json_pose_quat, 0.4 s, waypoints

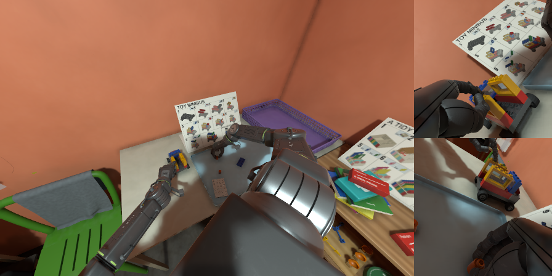R 394 -503 776, -7 10 -99, 76 66 2, 8, tips 13 30 104, 20 51 105, 5 50 105, -8 34 53, -18 33 47. L 483 -245 822, 33 -35 -88, -61 64 -48, 0, tips 28 -66 79, 24 -92 102, 4 -34 54, -8 -32 49, -18 -31 46. Base. Head -50 44. Camera 105 -66 1427, 47 -55 -69, -76 -65 0
{"right": {"position": [0.394, -0.503, 0.776], "rotation": [0.052, -0.414, -0.908, -0.033], "gripper": 0.008, "thumb": [0.013, 0.030, 0.104], "index": [0.020, 0.051, 0.105], "middle": [0.005, 0.050, 0.105], "ring": [-0.008, 0.034, 0.053], "little": [-0.018, 0.033, 0.047]}, "left": {"position": [0.483, -0.245, 0.822], "rotation": [0.090, -0.360, 0.900, -0.229], "gripper": 0.000, "thumb": [0.028, -0.066, 0.079], "index": [0.024, -0.092, 0.102], "middle": [0.004, -0.034, 0.054], "ring": [-0.008, -0.032, 0.049], "little": [-0.018, -0.031, 0.046]}, "base": [0.000, 0.000, 0.000], "head": [-0.868, 0.761]}

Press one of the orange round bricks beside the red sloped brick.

{"right": {"position": [0.394, -0.503, 0.790], "rotation": [0.049, -0.414, -0.908, -0.037], "gripper": 0.000, "thumb": [0.014, 0.040, 0.101], "index": [0.019, 0.044, 0.103], "middle": [0.005, 0.045, 0.103], "ring": [-0.009, 0.034, 0.049], "little": [-0.018, 0.033, 0.044]}, "left": {"position": [0.483, -0.244, 0.819], "rotation": [0.090, -0.362, 0.901, -0.223], "thumb": [0.028, -0.066, 0.080], "index": [0.022, -0.083, 0.105], "middle": [0.004, -0.034, 0.053], "ring": [-0.008, -0.031, 0.049]}, "base": [0.000, 0.000, -0.001]}
